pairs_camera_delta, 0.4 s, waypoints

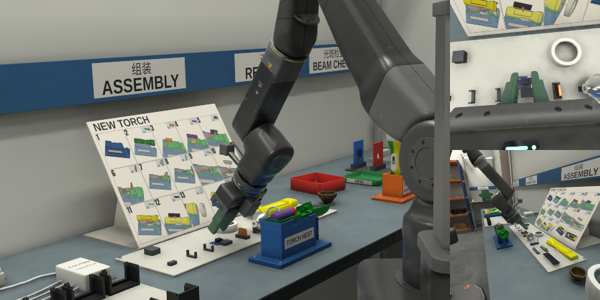R -13 160 1450, -45 72 54, 66 -15 74, 20. Base. Camera 1240, -4 -99 -16

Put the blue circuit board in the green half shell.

position x=+0 y=+18 z=+5 rotation rx=-0.1 ry=+0.0 rz=+0.0
